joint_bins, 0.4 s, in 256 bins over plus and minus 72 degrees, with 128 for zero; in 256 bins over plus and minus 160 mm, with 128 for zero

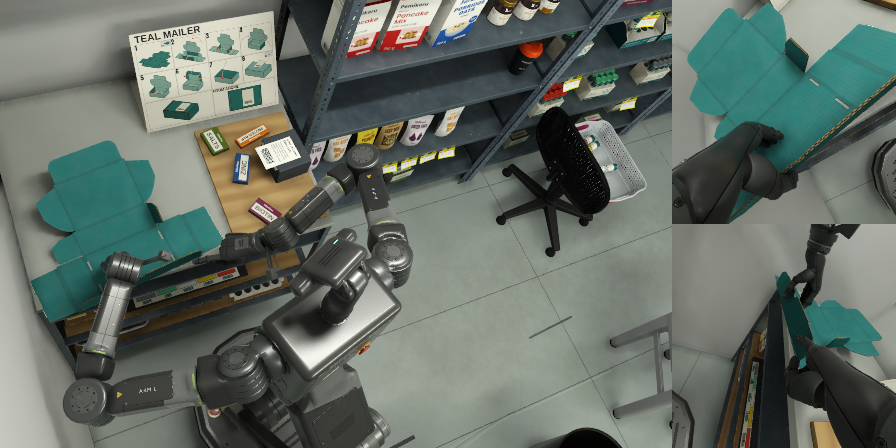R joints 75 35 -101 130 32 -57 58, 320 8 873, 4 6 -100, 62 78 7, 0, tips 25 84 87, 27 144 97, 5 40 64, -10 38 58, -21 37 54. L joints 57 60 -61 113 62 -79 35, 424 260 894, -28 8 -96, -93 23 29, 61, tips 18 -31 124, 21 -106 124, 4 -107 125, -13 -107 122, -28 -104 102. Torso joints 305. Base. Camera -145 512 2620, 20 -42 -88, -62 -75 22

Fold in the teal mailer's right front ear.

139 127 124 109 150 148 106 0 128 128 128 127 127 128 128 128 128 128 128 128 128 128 128 128 128 128 128 128 128 128 165 128 128 128 128 128 128 128 128 128 128 128 128 128 128 128 129 128 128 128
